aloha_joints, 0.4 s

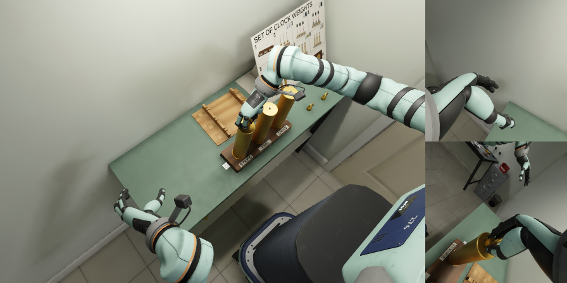R joints 62 27 -37 91 107 -98 3, 479 3 245, 0 -1 -100, 5 100 -1, 11, tips 12 27 104, 20 49 105, 5 51 105. L joints 8 59 9 135 59 -93 134, 468 351 321, 63 -44 -64, -58 -82 0, 66, tips 13 0 105, 20 -79 106, 5 -79 105. Torso joints 282. Base. Camera 265 337 866, 34 -31 -89, -65 -76 2
[0.146, 1.030, 0.163, 2.357, 1.032, -1.616, 2.345, 0.82, 0.013, 0.000, 0.105, 0.020, -0.079, 0.106, 0.005, -0.079, 0.105, 1.079, 0.468, -0.649, 1.582, 1.864, -1.716, 0.052, 0.13, 0.012, 0.027, 0.104, 0.020, 0.049, 0.105, 0.005, 0.051, 0.105, 0.282, 0.000, 0.000, 0.000]

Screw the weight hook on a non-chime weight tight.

[0.147, 1.030, 0.161, 2.357, 1.031, -1.617, 2.346, 0.82, 0.012, 0.000, 0.105, 0.020, -0.079, 0.106, 0.005, -0.079, 0.105, 1.053, 0.509, -0.759, 1.870, 1.348, -1.753, 1.084, 0.00, 0.015, 0.049, 0.095, 0.018, 0.038, 0.101, 0.004, 0.038, 0.099, 0.282, 0.000, 0.000, 0.000]
